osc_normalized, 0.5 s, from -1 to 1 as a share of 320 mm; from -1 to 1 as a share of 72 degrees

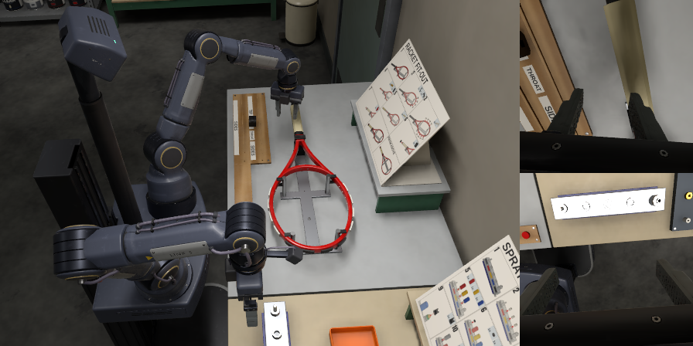R 307 -387 345, 0 0 -100, 0 -100 0, 110. L 465 476 112, 0 1 -100, 94 -35 0, 51. Base. Camera 322 -901 1231, 2 70 -72, 100 -6 -3

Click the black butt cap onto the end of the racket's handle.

[0.000, 0.000, 0.000, 0.000, 0.000, 0.000, -1.00, -0.215, 0.143, -0.063, -0.003, 0.004, -0.535, 0.08, 0.000, 0.000, 0.000]
